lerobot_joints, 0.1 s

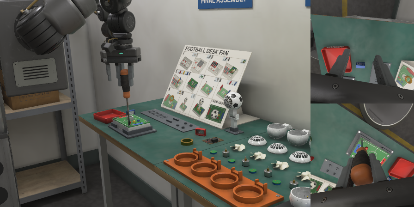R joints 124 1 -113 129 -52 14 163, 349 -42 197, -1 0 -100, -79 61 1, 29. L joints 114 47 -119 131 -71 5 80, 411 310 152, 0 0 -100, 100 0 0, 48. Torso joints 726. Base. Camera -32 -1339 469, 34 91 -25, 93 -37 -6
{"right_j1.pos": 123.7, "right_j2.pos": 1.2, "right_j3.pos": -113.1, "right_j4.pos": 128.9, "right_j5.pos": -52.0, "right_j6.pos": 14.2, "right_j7.pos": 163.1, "right_grip.pos": 26, "left_j1.pos": 113.7, "left_j2.pos": 47.1, "left_j3.pos": -119.0, "left_j4.pos": 130.5, "left_j5.pos": -71.3, "left_j6.pos": 4.9, "left_j7.pos": 80.4, "left_grip.pos": 44, "t1.pos": 725.9, "forward.pos": 0.0, "left.pos": 0.0, "turn_left.pos": 0.0}

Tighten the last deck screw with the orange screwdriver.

{"right_j1.pos": 124.7, "right_j2.pos": 1.6, "right_j3.pos": -112.6, "right_j4.pos": 129.3, "right_j5.pos": -51.8, "right_j6.pos": 15.0, "right_j7.pos": 157.2, "right_grip.pos": 19, "left_j1.pos": 113.8, "left_j2.pos": 47.1, "left_j3.pos": -118.9, "left_j4.pos": 130.7, "left_j5.pos": -71.3, "left_j6.pos": 5.0, "left_j7.pos": 80.5, "left_grip.pos": 44, "t1.pos": 725.5, "forward.pos": 0.0, "left.pos": 0.0, "turn_left.pos": 0.0}
